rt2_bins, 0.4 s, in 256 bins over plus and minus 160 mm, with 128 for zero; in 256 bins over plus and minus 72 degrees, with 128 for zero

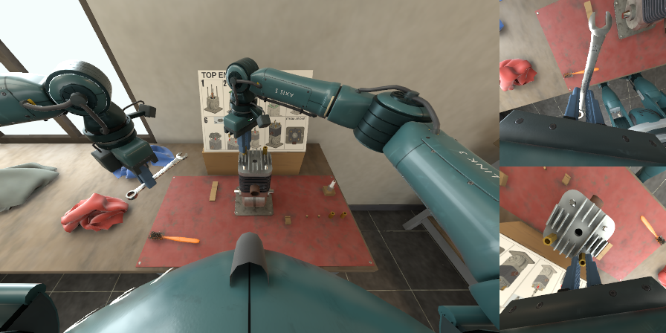R 521 16 255, 0 1 -100, -75 66 0, 12. L 357 239 289, 1 1 -100, -51 -86 -1, 12. Base. Head 0 46. Camera 109 0 590, 70 0 -72, 0 -100 0

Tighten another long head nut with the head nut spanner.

0 128 128 128 128 129 42 255 128 128 128 128 128 128 255 128 128 128 128 128
